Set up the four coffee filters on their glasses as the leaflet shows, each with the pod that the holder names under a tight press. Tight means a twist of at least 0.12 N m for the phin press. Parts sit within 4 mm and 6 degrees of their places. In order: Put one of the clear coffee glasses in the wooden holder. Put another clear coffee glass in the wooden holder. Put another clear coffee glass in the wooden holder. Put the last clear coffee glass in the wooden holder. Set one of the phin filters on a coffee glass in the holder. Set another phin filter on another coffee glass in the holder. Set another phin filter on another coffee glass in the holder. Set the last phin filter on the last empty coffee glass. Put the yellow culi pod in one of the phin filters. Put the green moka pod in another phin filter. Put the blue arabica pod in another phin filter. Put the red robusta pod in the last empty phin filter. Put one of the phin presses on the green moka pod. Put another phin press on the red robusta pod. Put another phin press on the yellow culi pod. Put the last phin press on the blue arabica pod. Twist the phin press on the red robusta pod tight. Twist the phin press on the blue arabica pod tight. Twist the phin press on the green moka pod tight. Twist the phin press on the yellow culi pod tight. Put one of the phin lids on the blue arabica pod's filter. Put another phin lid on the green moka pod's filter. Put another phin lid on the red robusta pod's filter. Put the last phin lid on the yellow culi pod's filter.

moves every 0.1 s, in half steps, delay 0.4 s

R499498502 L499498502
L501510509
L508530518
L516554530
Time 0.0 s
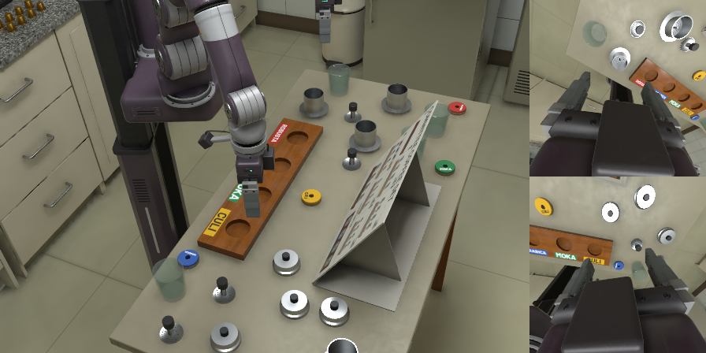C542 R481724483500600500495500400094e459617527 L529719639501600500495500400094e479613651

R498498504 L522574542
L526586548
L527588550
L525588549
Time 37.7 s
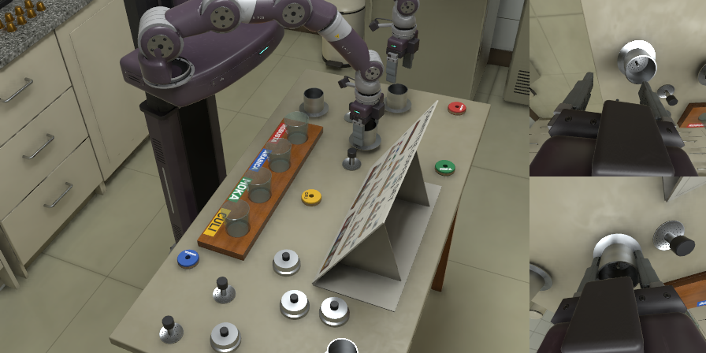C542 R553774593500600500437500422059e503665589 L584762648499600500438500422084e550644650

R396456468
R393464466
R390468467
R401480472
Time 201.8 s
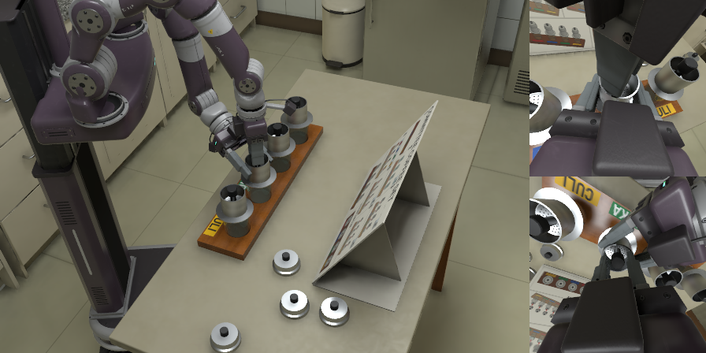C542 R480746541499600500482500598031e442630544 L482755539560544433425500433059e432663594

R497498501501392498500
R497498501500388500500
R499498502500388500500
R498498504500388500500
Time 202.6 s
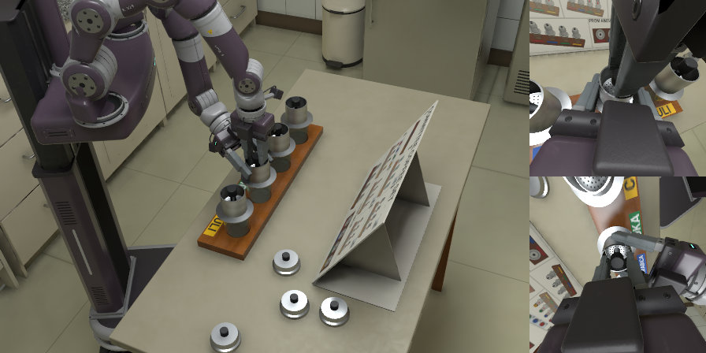C542 R480746541500600500405500532031e442630544 L482755539560544433425500433059e432663594

R499498502500388500500
R499498502500388500500
R497498503500388500500
R497498503500388500500
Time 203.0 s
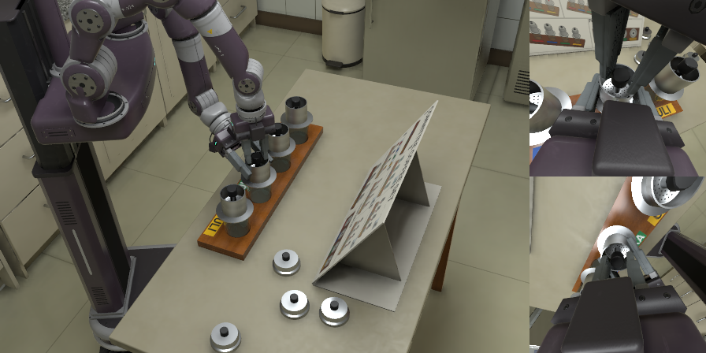C542 R480746541500600500413500451031e442630544 L482755539560544433425500433059e432663594

R497498501500388500500
R499498502500388500500
R499498502500388500500
R497498501500388500500
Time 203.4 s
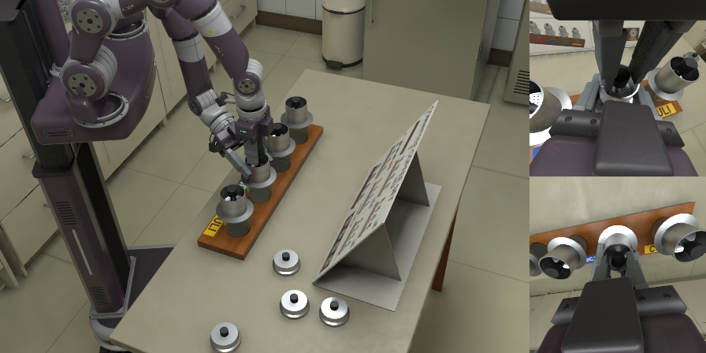C542 R480746541500600500478500402031e442630544 L482755539560544433425500433059e432663594

R497498501500388500500
R497498503500394500500
R498498504498434499500
R497498501498476499500
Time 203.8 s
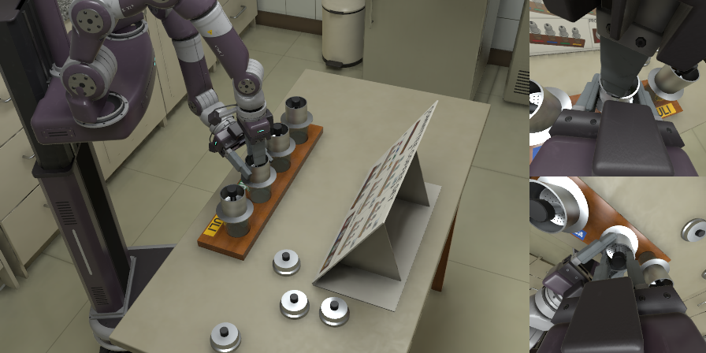C542 R480746541500600501558500418031e442630544 L482755539560544433425500433059e432663594

R497498501
hold
R499498502500502500481
hold
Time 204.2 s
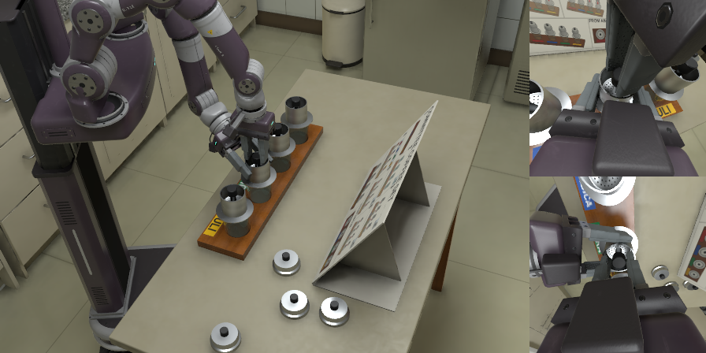C542 R480746541500600500594500466031e442630544 L482755539560544433425500433059e432663594

hold
hold
R497498503500506500500
R497498503500542500500
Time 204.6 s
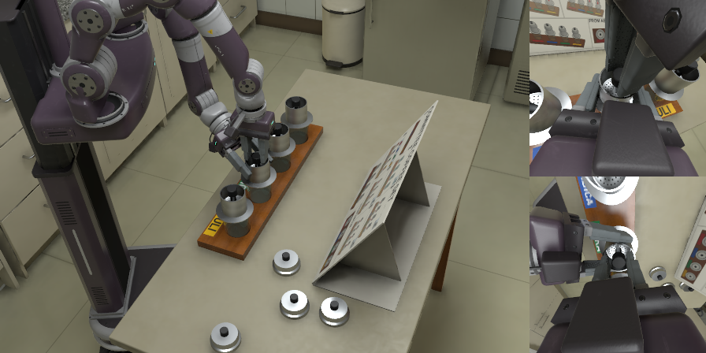C542 R480746541500600500594500466024e442630544 L482755539560544433425500433059e432663594

R497498503500582500500
R497498503500600500500
R497498503500602500500
R497498503500604500500
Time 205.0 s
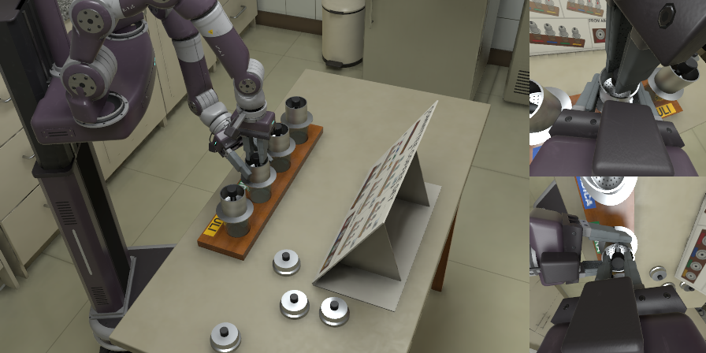C542 R480746541500600500592500461024e442630544 L482755539560544433425500434059e432663594

R497498503500604500500
R497498503500604500500
R497498503500604500500
R497498503500604500500
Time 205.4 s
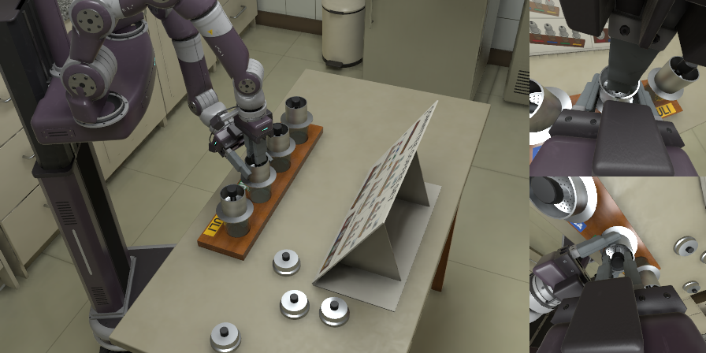C542 R480746541500600500542500409024e442630544 L482755539560544433425500433059e432663594

R497498503500604500500
R497498503500604500500
R497498503500602500500
R497498503500602500500
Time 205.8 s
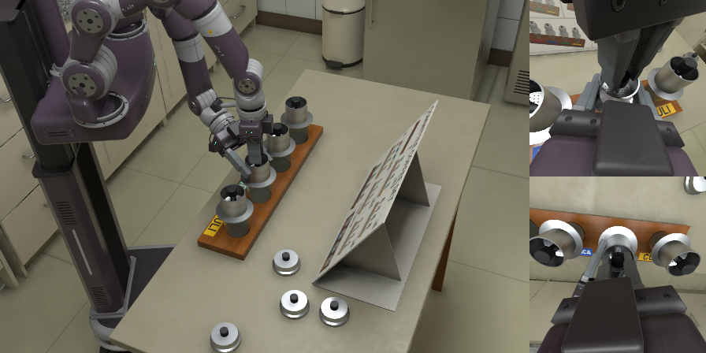C542 R480746541501600500467500406024e442630544 L482755539560544433425500433059e432663594

R497498503502604501500
R497498503502604501500
R497498503499600502500
R497498503499578502500
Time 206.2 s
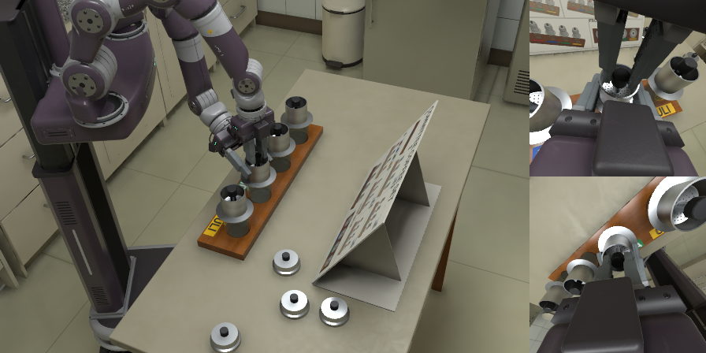C542 R480746541501600500410500456024e442630544 L482755539560544433425500433059e432663594

R497498503500554500500
R497498503500542500500
R497498503502538501500
R497498503502538501500
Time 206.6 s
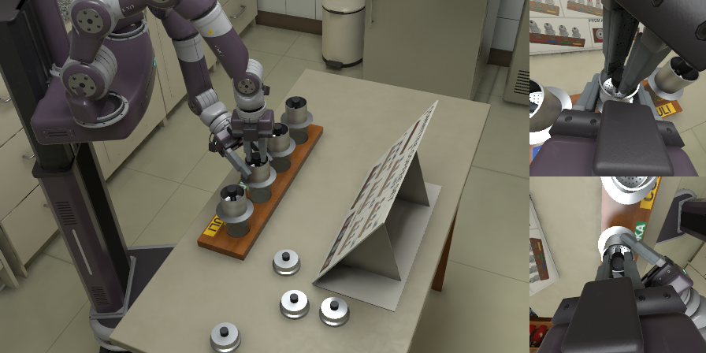C542 R480746541500600499404500528024e442630544 L482755539560544433425500433059e432663594

R497498503500540500500
R497498503500540500500
R497498503500538500500
R497498503499524502500
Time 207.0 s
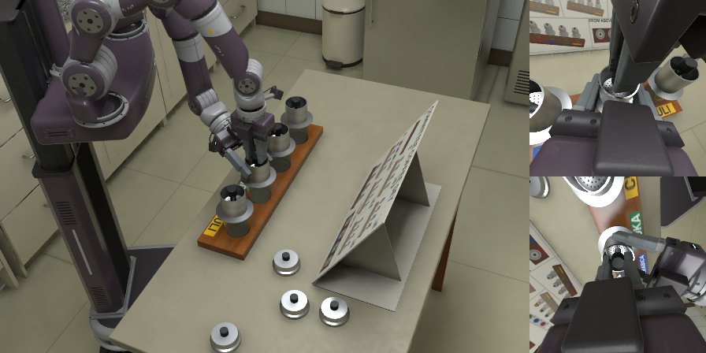C542 R480746541500600500418500557024e442630544 L482755539559544433425500434059e432663594

hold
L499498502500498500500
hold
hold
